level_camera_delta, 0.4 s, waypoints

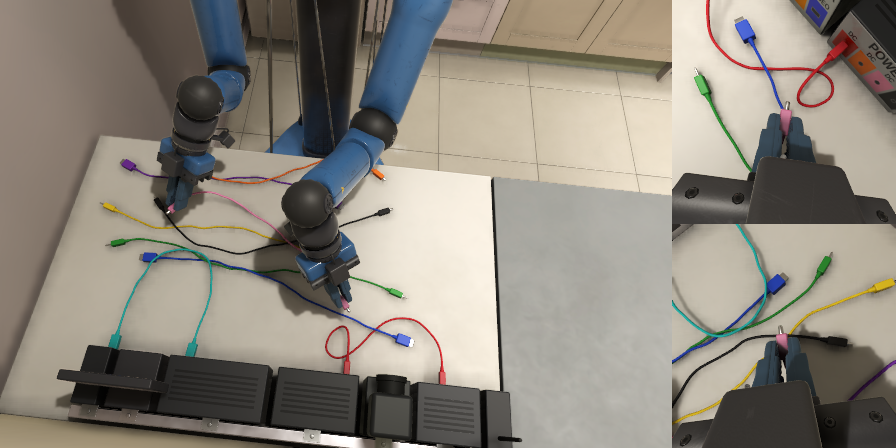R -290 811 407, -34 80 -50, -82 0 57, 10. L 36 816 216, 27 87 -42, -85 0 -53, 10. Base. Camera 888, 3 91 41, 100 -3 0

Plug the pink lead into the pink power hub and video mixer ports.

R581482463502477499490 L504486501501523500490 B500500500
